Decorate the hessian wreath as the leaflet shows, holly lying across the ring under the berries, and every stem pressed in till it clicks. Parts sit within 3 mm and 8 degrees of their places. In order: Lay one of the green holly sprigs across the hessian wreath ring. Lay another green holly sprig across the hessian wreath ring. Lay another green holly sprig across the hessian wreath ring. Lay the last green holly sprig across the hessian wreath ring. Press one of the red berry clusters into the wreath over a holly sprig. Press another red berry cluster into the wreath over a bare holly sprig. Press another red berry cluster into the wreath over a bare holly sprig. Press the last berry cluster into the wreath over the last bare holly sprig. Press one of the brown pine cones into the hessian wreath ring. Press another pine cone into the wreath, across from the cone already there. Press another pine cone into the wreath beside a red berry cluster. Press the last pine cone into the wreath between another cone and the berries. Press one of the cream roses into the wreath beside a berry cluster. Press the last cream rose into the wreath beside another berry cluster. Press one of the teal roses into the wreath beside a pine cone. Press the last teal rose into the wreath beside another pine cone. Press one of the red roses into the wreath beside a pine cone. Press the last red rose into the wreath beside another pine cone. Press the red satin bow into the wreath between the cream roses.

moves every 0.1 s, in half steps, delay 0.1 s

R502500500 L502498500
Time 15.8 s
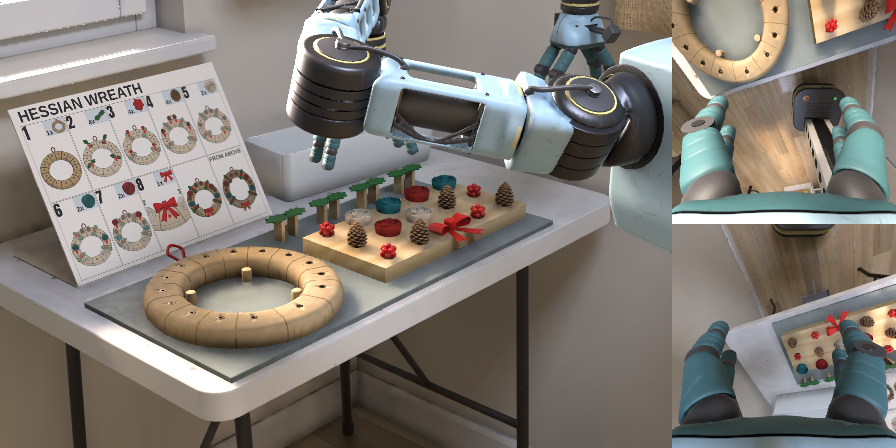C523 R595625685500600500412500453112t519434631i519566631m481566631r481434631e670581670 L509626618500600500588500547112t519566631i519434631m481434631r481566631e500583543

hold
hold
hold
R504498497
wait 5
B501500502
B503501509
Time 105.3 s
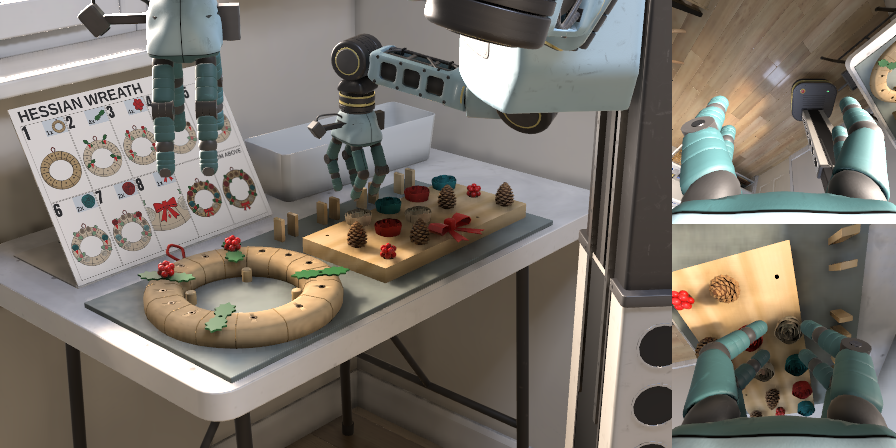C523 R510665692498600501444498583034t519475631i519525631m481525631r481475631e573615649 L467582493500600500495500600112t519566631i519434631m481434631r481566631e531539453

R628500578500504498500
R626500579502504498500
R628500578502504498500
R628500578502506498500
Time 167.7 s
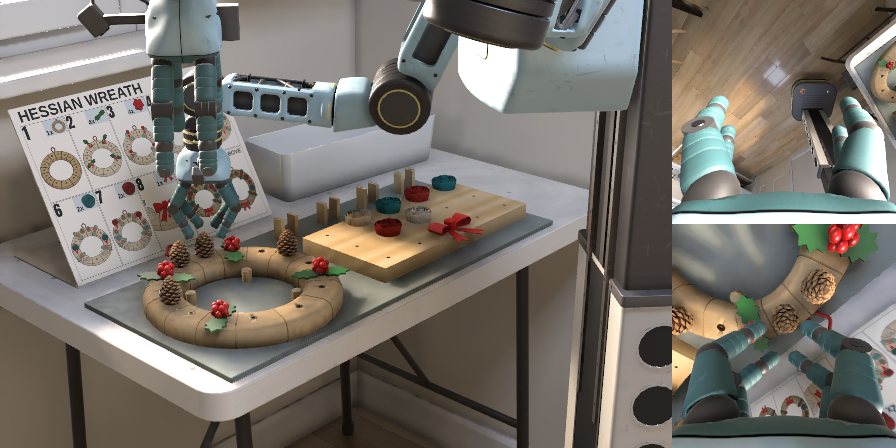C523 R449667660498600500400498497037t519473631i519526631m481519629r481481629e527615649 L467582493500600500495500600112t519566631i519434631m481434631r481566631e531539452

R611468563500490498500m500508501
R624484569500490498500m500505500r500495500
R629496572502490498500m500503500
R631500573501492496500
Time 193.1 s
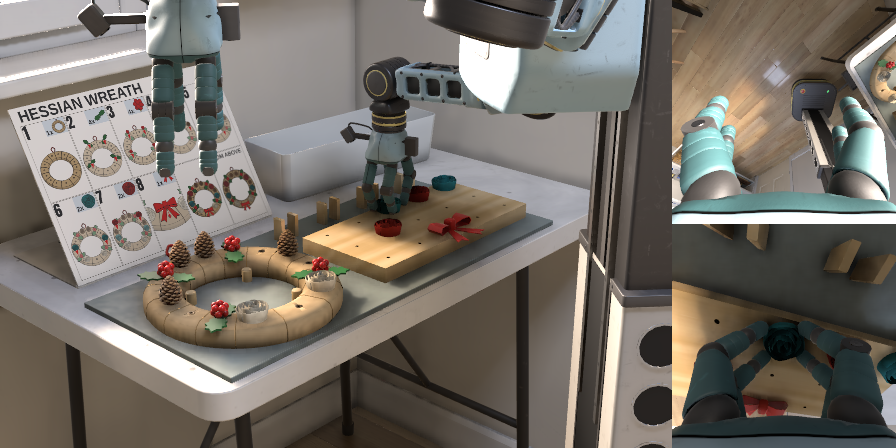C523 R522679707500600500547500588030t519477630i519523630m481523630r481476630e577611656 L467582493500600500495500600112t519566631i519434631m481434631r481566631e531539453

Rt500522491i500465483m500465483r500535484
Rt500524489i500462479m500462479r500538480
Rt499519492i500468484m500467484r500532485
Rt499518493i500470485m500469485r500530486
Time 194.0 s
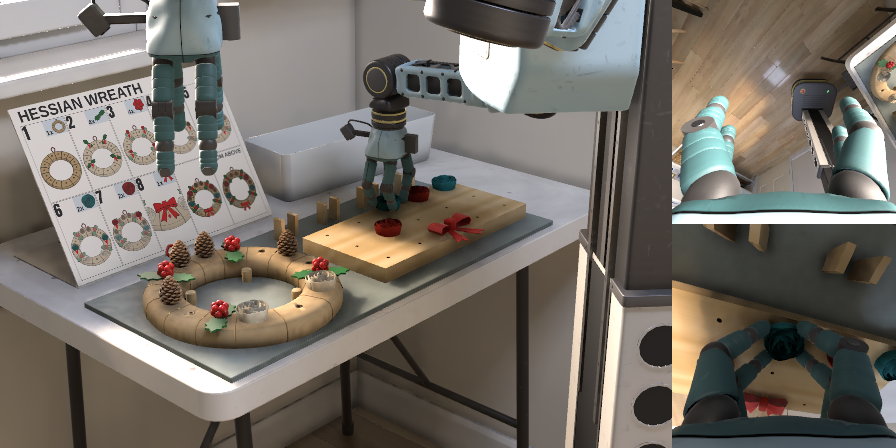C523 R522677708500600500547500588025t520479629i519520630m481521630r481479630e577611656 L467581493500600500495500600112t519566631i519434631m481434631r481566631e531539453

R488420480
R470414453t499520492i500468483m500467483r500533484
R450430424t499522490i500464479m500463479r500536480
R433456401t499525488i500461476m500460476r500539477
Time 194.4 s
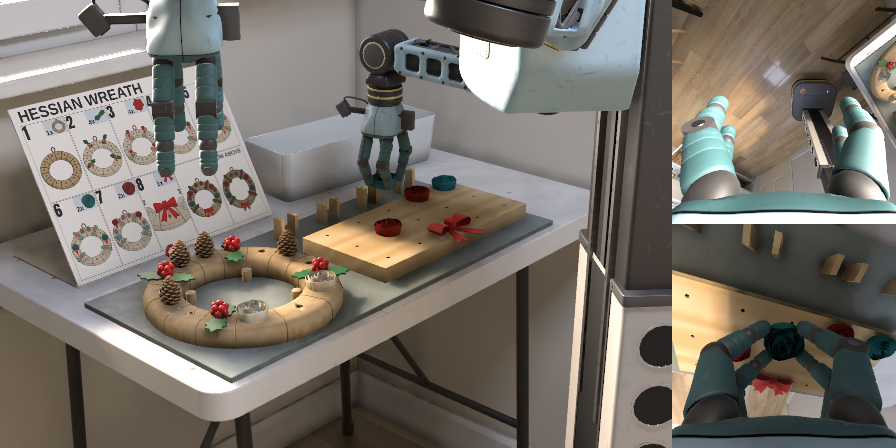C523 R518664702500600501547499588025t520479629i519520630m481521630r481479630e579610655 L467582493500600500495500600112t519566631i519434631m481434631r481566631e531539453

R422480389
R417492382t499524489
R417496380e458526476
R417498380t499522491i500464480m500463479r500536480e454524477
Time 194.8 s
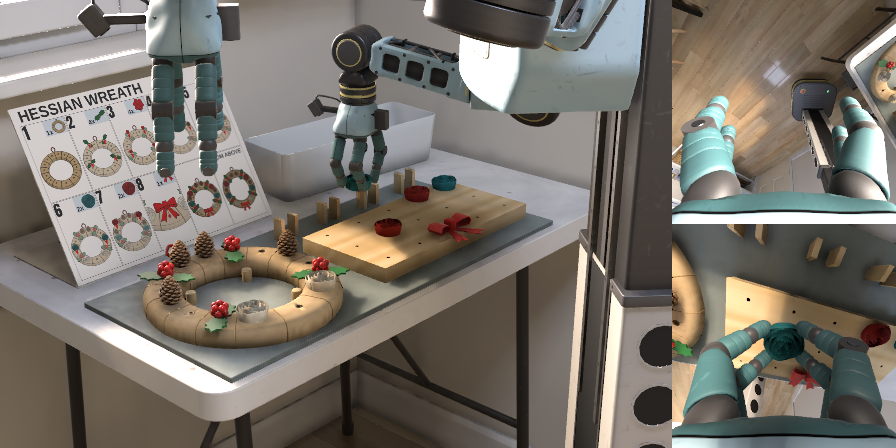C523 R507661686500600501547499588024t520480629i519520630m481520630r481479630e575613652 L467582493500600500495500600112t519566631i519434631m481434631r481566631e531539453

R417498380t499516494i501472487m501471486r501529487
R417498380t498517494i501471486m501470485r501530486
R417498380m501470485r501530486
R417498380i501470485m501469484r501531485
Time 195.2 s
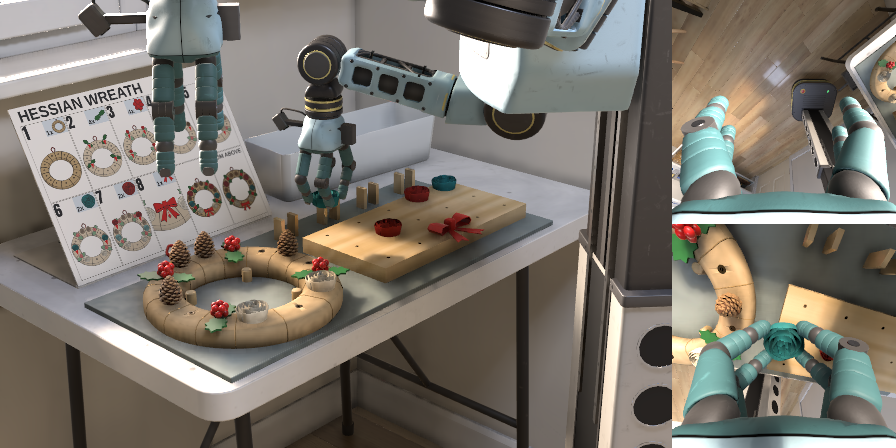C523 R493661667501600501547499588025t520479630i519520630m481521630r481479630e567617648 L467582493500600500495500600112t519566631i519434631m481434631r481566631e531539453

R417500382t499521491i501467482m501466481r501534482
R417498382t499523490i501463479m501462478r501537479
R417498380t499525489i501462477m501461476r501539477
R419498380500500502500t499524489i501462477m501461476r501539477e419506455
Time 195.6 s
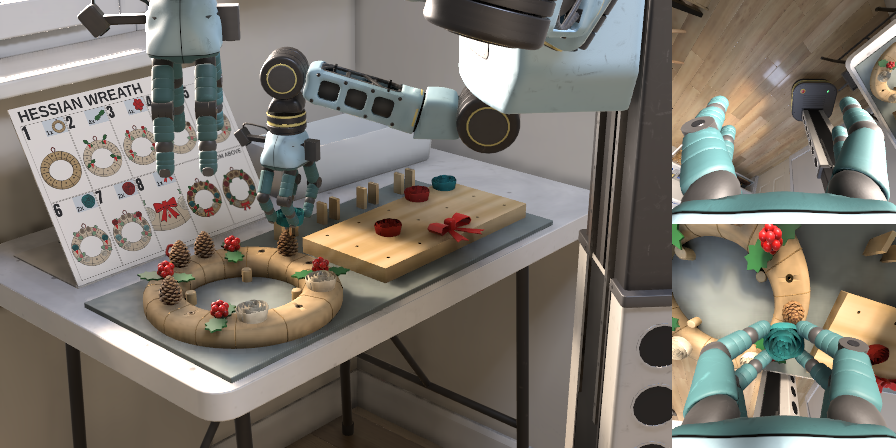C523 R480661647501600501547499588024t519479630i519520630m481520630r481479630e556620642 L467582493500600500495500600112t519566631i519434631m481434631r481566631e531539453

R419498382i501462477m501461476r501539477
R419498382
R417498382
R417498382
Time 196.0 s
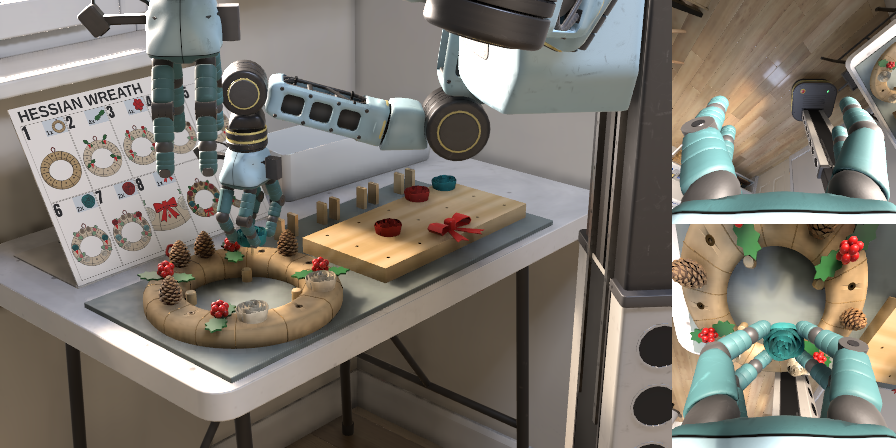C523 R466661628501600501547498588024t520479629i519520630m481520630r481479630e543621634 L467582493500600500495500600112t519566631i519434631m481434631r481566631e531539452

R422498387
R431502400i501463478m501462477r501538478
R444504417
R459506439
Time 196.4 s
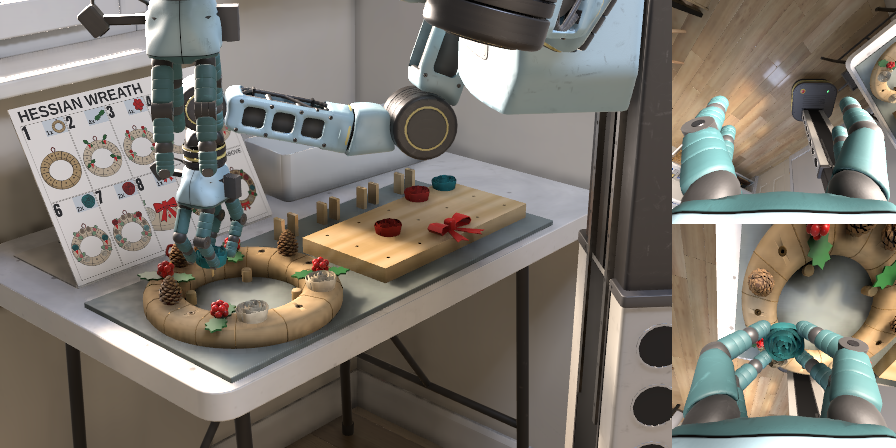C523 R454662610501600502547498588024t520479629i519520630m481520630r481479630e529618624 L467582493500600500495500600112t519566631i519434631m481434631r481566631e531539452

R474506462
hold
R496502493i501463477m501461476r501538477
Rt499518493i501469484m501468483r501532484
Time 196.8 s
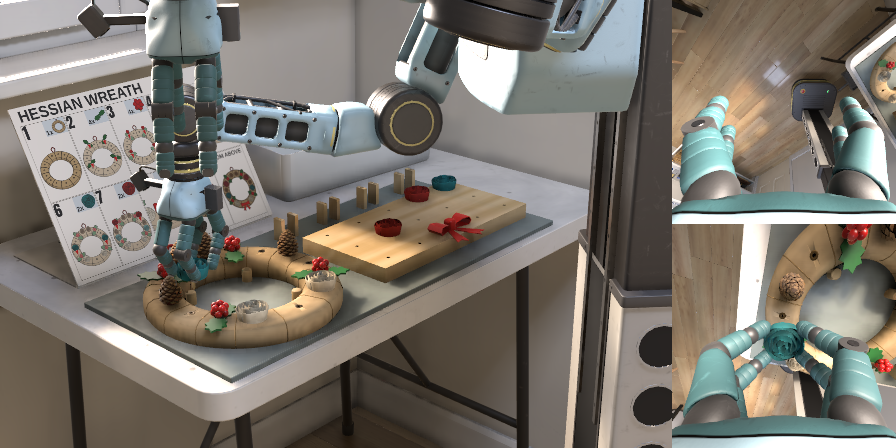C523 R449663604501600501547499588024t520479629i519520630m481520630r481479630e523615620 L467582493500600500495500600112t519566631i519434631m481434631r481566631e531539452

Rt499515494i501473487m501472486r501528487
Ri501473487m501472486r501528487
Ri501473487m501471486r501529487
Rt498517494i501472486m501470485r501530486
R503498504i501471486m501470485r501530486
R501498506i501471486m501470485r501530485
Ri501471486m501470485r501530485
Ri501472487m501470485r501530486
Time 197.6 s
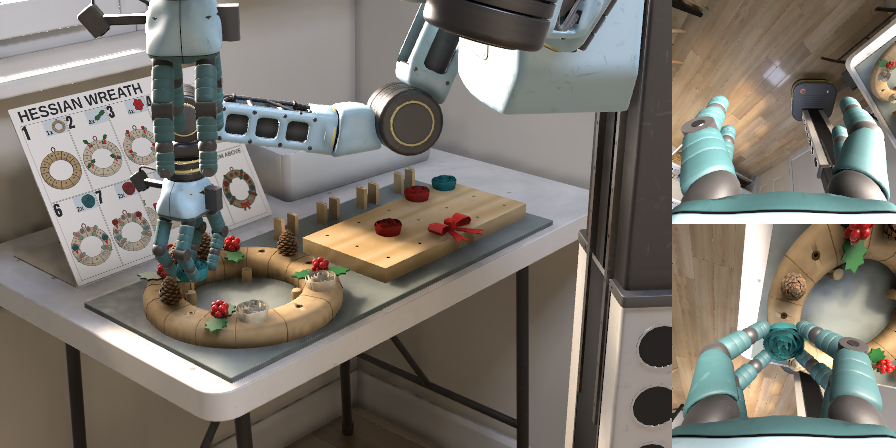C523 R449662604500600501547499588025t519479630i519520630m481521630r481479630e523615620 L467582493500600500495500600112t519566631i519434631m481434631r481566631e531539452

Ri501472487m501470485r501530486
R502500502t499517494i502472487m501470485r501530486
Ri502472487m502470485r502530486
R502502502i502472487m502470485r502530486
R499510504i502472487m502470485r502530486
R495522505i502472487m502470485r502530486
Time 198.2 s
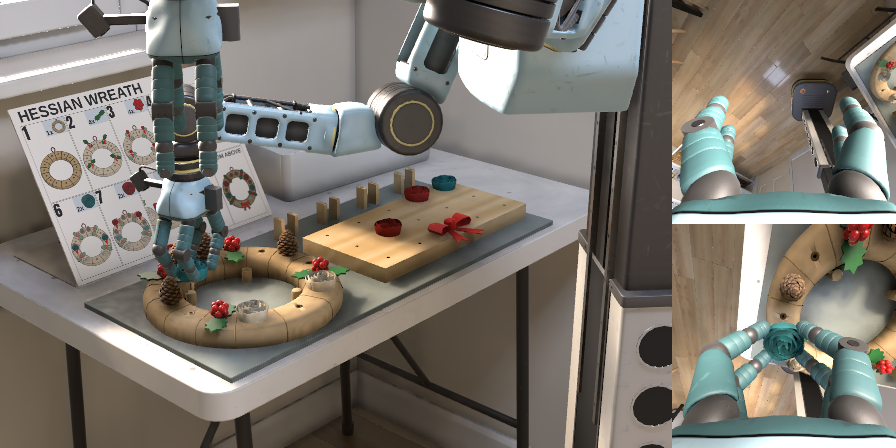C523 R449663604500600501547499588025t519479630i519520630m481521630r481479630e523615620 L467582493500600500495500600112t519566631i519434631m481434631r481566631e531539452

R493532507i502472487m502470485r502530486
R495538505i502472487m502470485r502530486
R497536505500500500500t499518493i502470485m502468483r502532484
R500532502t499521491i501466481m501465479r501536480e494498509
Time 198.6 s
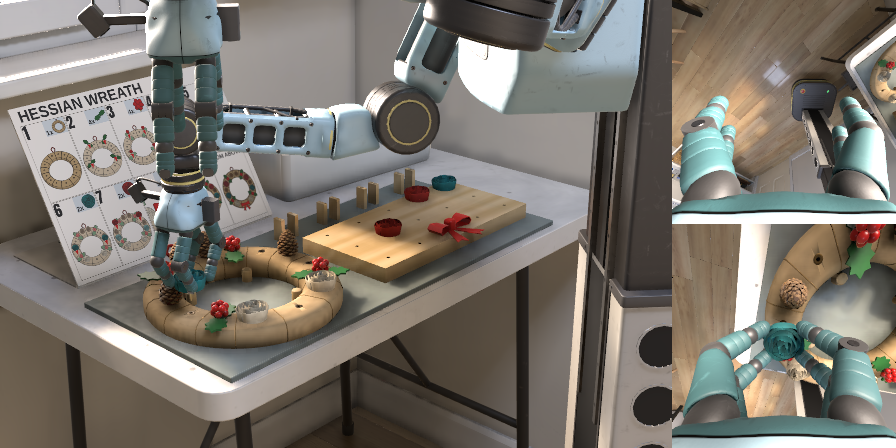C523 R448668604501600501547499588025t519479630i519520630m481521630r481479630e523615620 L467582493500600500495500600112t519566631i519434631m481434631r481566631e531539452

R502530502t499524489i501463478m501461476r501539477e494500509
R502528502t499525488i501461476m501460474r501540475
R503530504t499526488i501460475m501459473r501541474
R503530504i501460474m501459472r501542473
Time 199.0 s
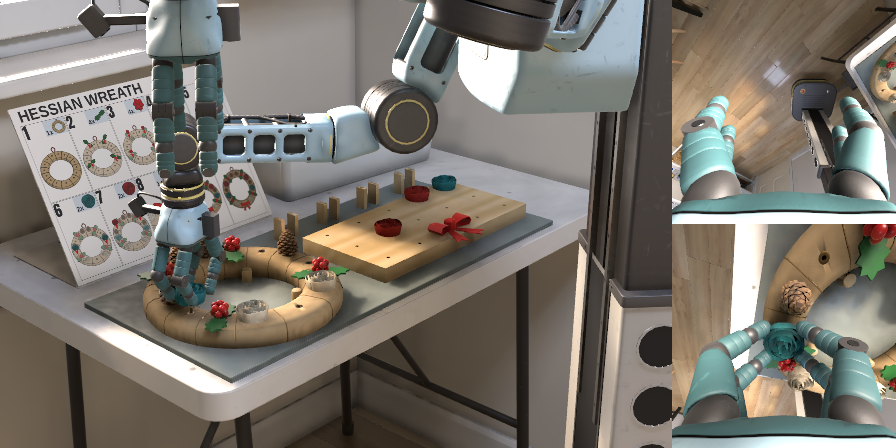C523 R448673604501600501547499588024t519479629i519519630m481520630r481479630e522615621 L467582493500600500495500600112t519566631i519434631m481434631r481566631e531539452

R502530502t499521492i502466481m502464480r502536480
R502528502t498518494i502470485m502468483r502532484
R502524502i502470484m502468483r502532483
R502522502t498520492i502467482m502466481r502535481
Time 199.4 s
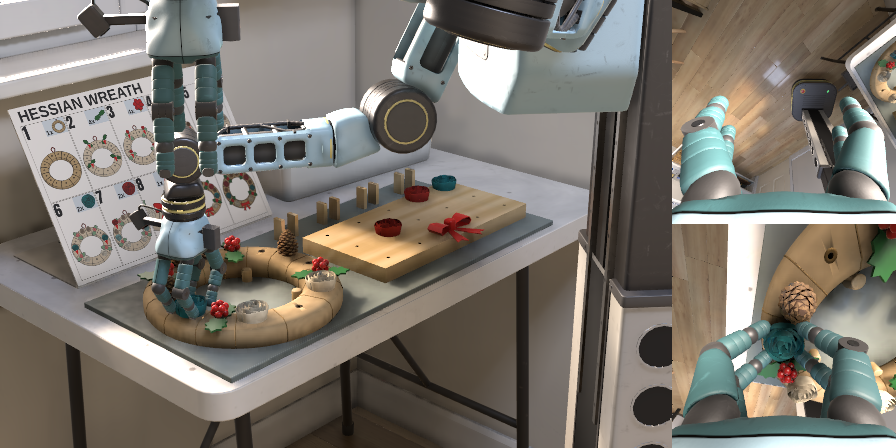C523 R448677604500600501547499588025t519479630i519520630m481520630r481479630e522614621 L467581493500600500495500600112t519566631i519434631m481434631r481566631e531539452

Rt499523490i502464479m502462477r502538478
R502522502t499527487i500460474m500459474r500541475
Rt499528486i500458472m500458472r500543473
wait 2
R502508502
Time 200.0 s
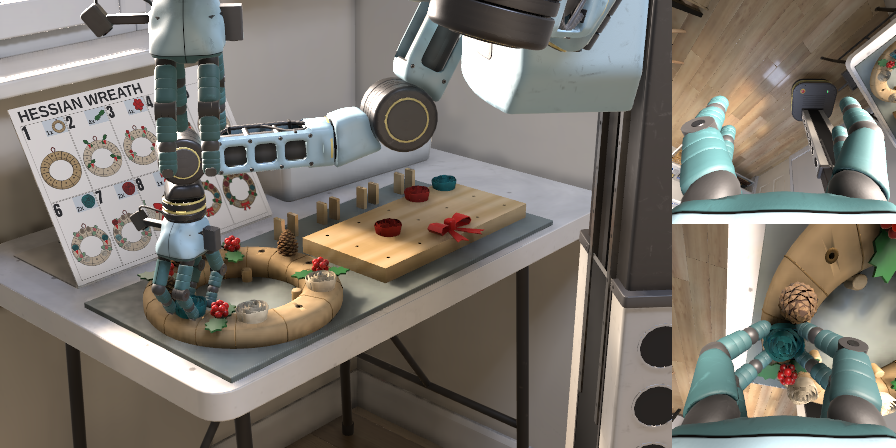C523 R448678604500600501547499588023t520480629i519519630m481520630r481479630e521614621 L468582493500600500495500600112t519566631i519434631m481434631r481566631e531539453

R502500502t499521491i500466481m500466481r500534482
R502496502t500508498i500487496m500487496r500513496
R502494502t500499500i500501500m500501500r500499500
R502492502t500497500i500503500m500503500r500497500
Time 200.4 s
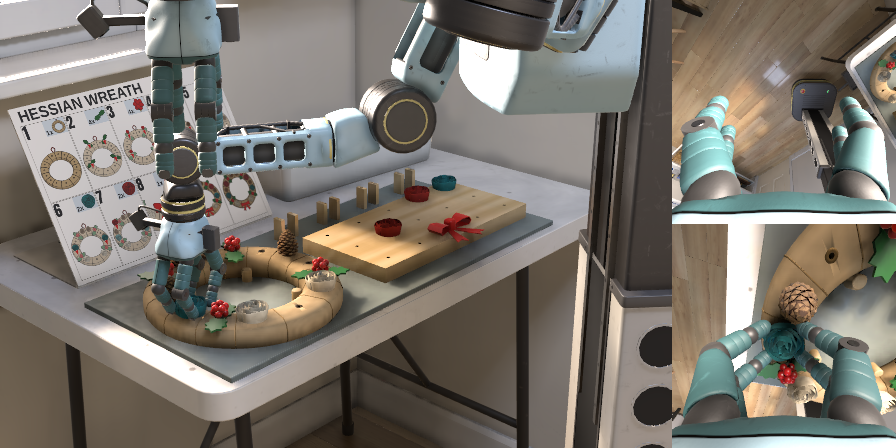C523 R448677604501600501547499588025t520479629i519520630m481521630r481478630e521614621 L467582493500600500495500600112t519566631i519434631m481434631r481566631e531539453

R502488502t499496500i500503500m500504500r500496500
R502480502
R503470504500498500500
R507454507500490500500i500502500m500501500
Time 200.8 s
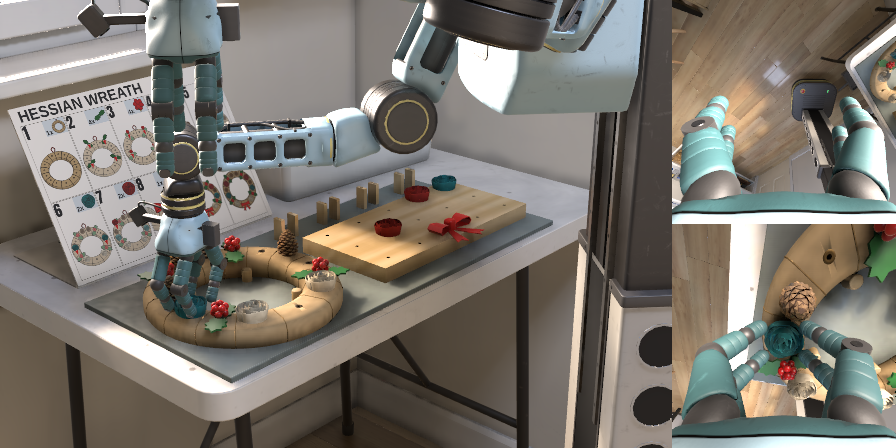C523 R448675604500600501547499588033t519475629i519524630m481525630r481474630e522615621 L467582493500600500495500600112t519566631i519434631m481434631r481566631e531539452

R511440516500480500500t500496501i500506500m500504500r500496501
R530438537500468500500t500495502m500505501
R547448562500460500500i500505501r500496501
R564466583500454498500t499497501
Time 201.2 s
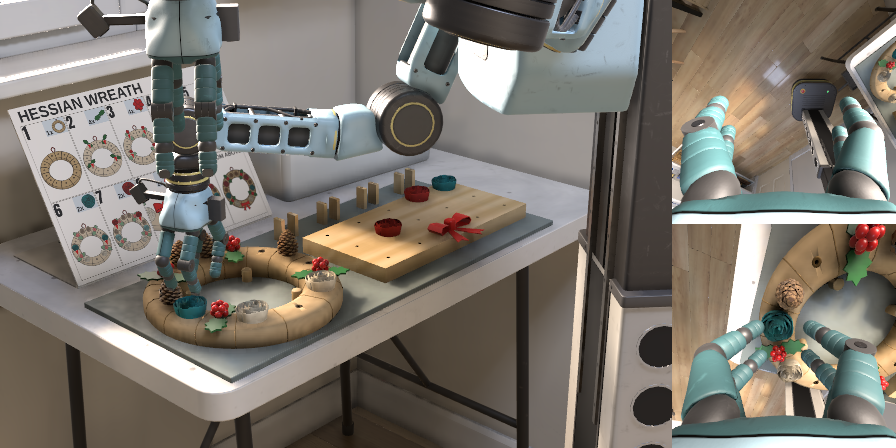C523 R451666609500600501534499594042t519471631i519529630m481529631r481471631e526617625 L467582493500600500495500600112t519566631i519434631m481434631r481566631e531539452

R574482593500450498500m500502500r500498500
R577494599500448498500i500501500e566516583
R577500599500448498500e569510588
R577500599502448498500
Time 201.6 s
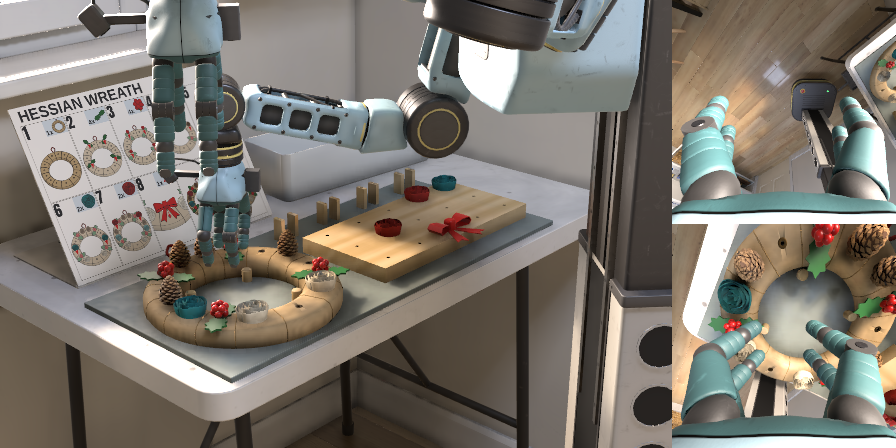C523 R462663624499600501507500600045t518469631i519531631m481531631r481469631e537620637 L467582493500600500495500600112t519566631i519434631m481434631r481566631e531539452

R577500599502450498500
R577500599502450498500
R577500599500450498500
R577500599500450498500
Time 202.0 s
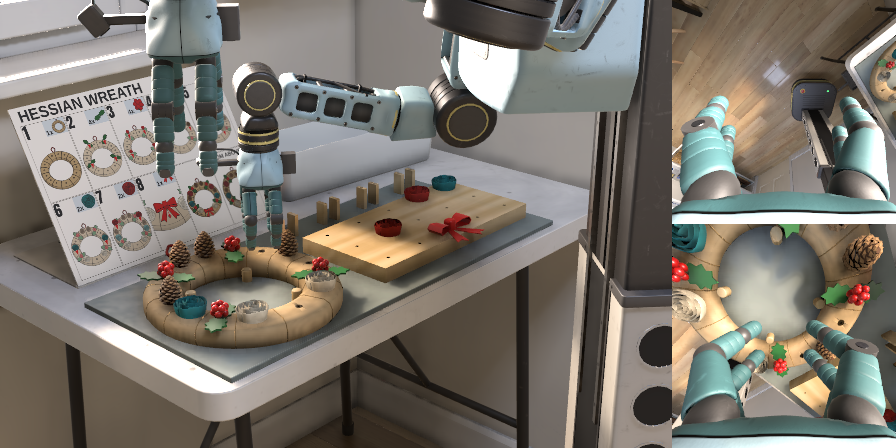C523 R474663639500600501479499598045t518469631i519531631m481531631r481469631e549619651 L467582493500600500495500600112t519566631i519434631m481434631r481566631e531539452

R577500599500450498500
R577500599500450500500
R577500597500450500500
R577500597500450500500
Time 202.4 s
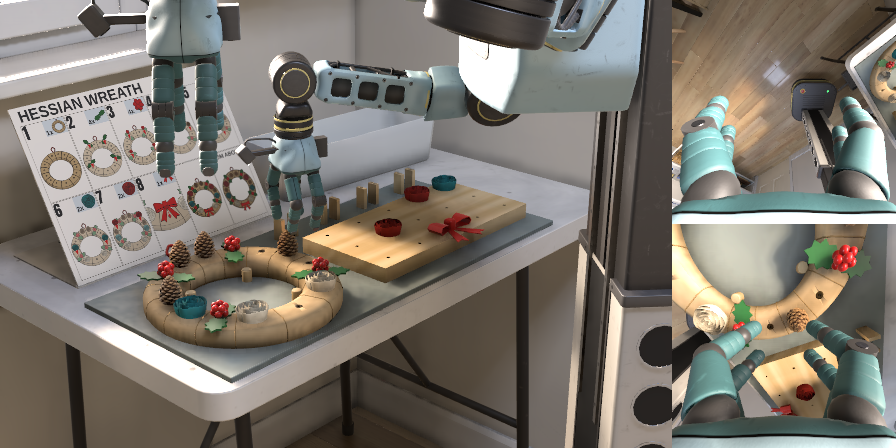C523 R485663653500600500456499590045t518469631i519531631m481531631r481469631e559615660 L467582493500600500495500600112t519566631i519434631m481434631r481566631e531539452

R577500597502450498500
R577500597502450498500
R575500597502450498500
R577500597500450500500
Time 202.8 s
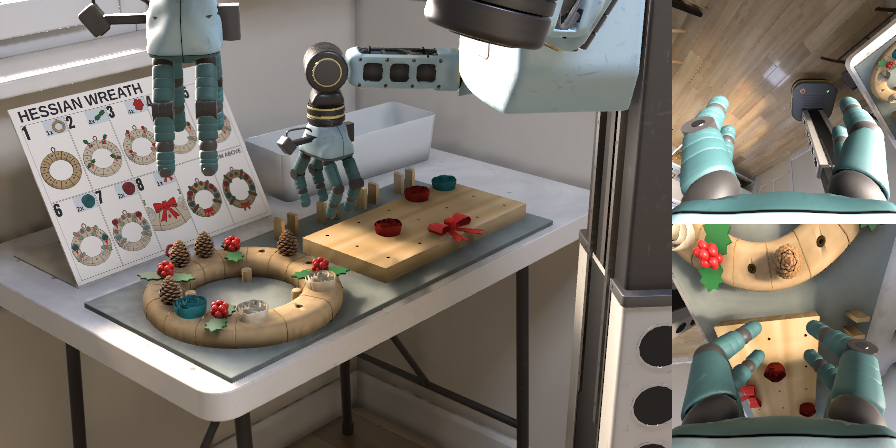C523 R498663670500600500430500571045t518469631i519531631m481531631r481469631e575604671 L467582493500600500495500600112t519566631i519434631m481434631r481566631e531539453

R577498597500450500500
R577498597500450500500
R575498597502450500500
R575500597502450500500e546464497
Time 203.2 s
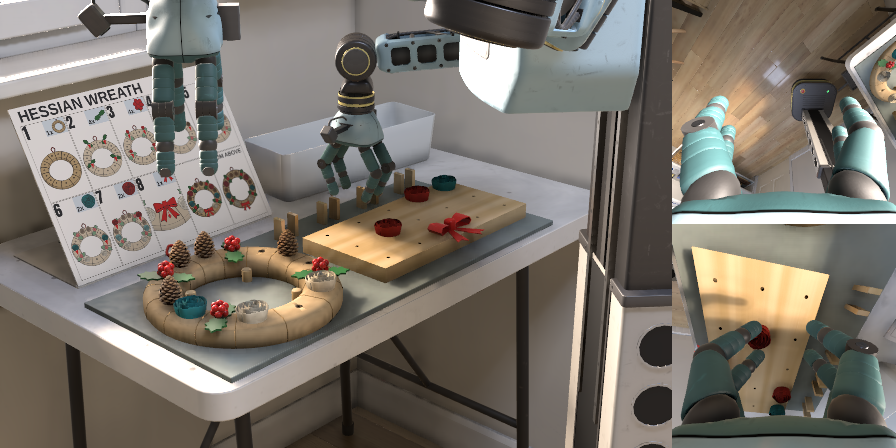C523 R509663684500600500415500552045t518469631i519531631m481531631r481469631e583596674 L467582493500600500495500600112t519566631i519434631m481434631r481566631e531539453

R575500597502450500500e540490474
R577500597502450500500e530514457
R579500596502448498500e522520457
R578500594502448498500e513518465
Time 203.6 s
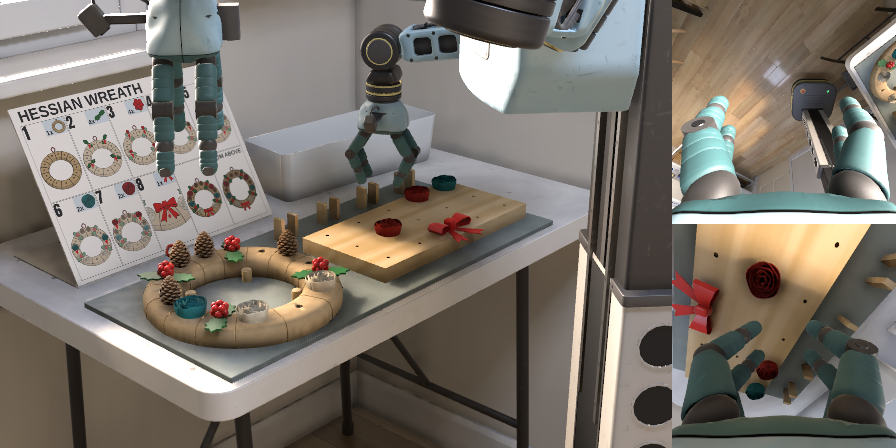C523 R520663700499600500404499526045t518469631i519531631m481531631r481469631e590592672 L467582493500600500495500600112t519566631i519434631m481434631r481566631e531539453

R578502594502450498500e508508480
R578502594502450500500e502504491
R576502595502450500500e498500502
R576502595502450500500e496494511
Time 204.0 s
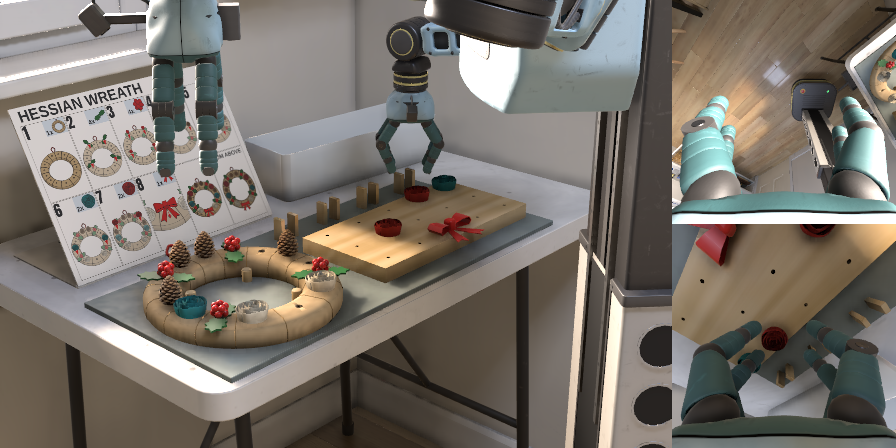C523 R534663717499600500400499495045t518469631i519531631m481531631r481469631e591594668 L467582493500600500495500600112t519566631i519434631m481434631r481566631e531539453

R576504593502450498500e489498515
R570508586502450498500e486496519
R560514574502452498500
R546516554502458500500
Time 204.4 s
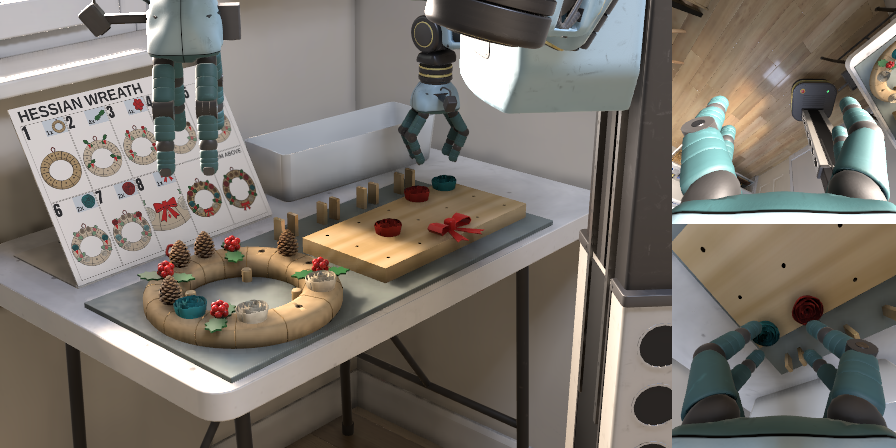C523 R544664730500600499404499471045t518469631i519531631m481531631r481469631e590593670 L467581493500600500495500600112t519566631i519434631m481434631r481566631e531539453

R530516539502466500500
R518512521502478500500
hold
hold
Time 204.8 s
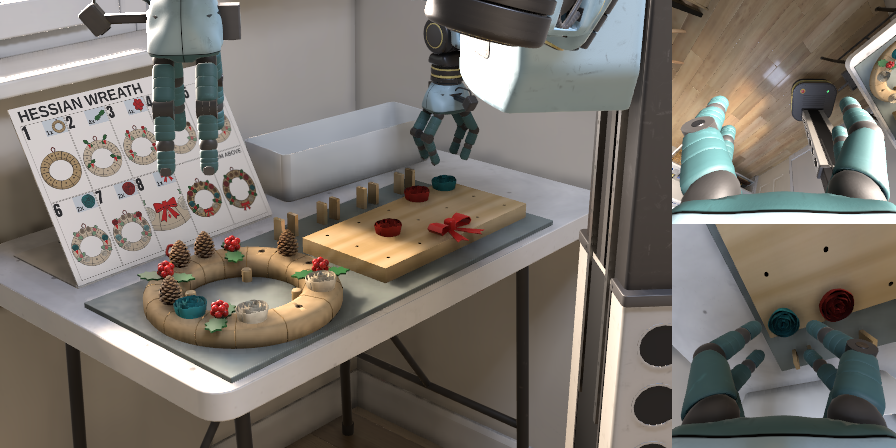C523 R549666736500600500412500453045t518469631i519531631m481531631r481469631e588592674 L467581493500600500495500600112t519566631i519434631m481434631r481566631e531539453

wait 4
R502500498
R501500496
hold
hold
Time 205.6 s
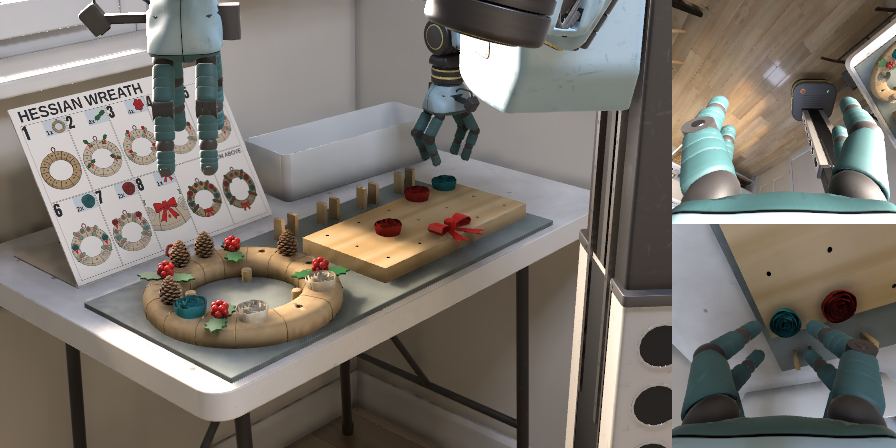C523 R549667736500600500412500453045t518469631i519531631m481531631r481469631e588592673 L467581493500600500495500600112t519566631i519434631m481434631r481566631e531539453

hold
R500512498
R500526498
R499540496
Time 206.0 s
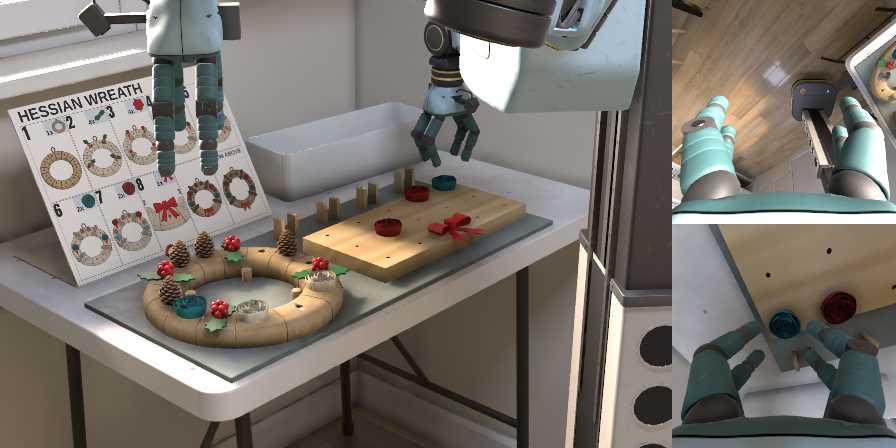C523 R549668736500600500412500453045t518469631i519531631m481531631r481469631e588592673 L467581493500600500495500600112t519566631i519434631m481434631r481566631e531539453

R499546496
R501546496
R502542498
R502532500500498500500
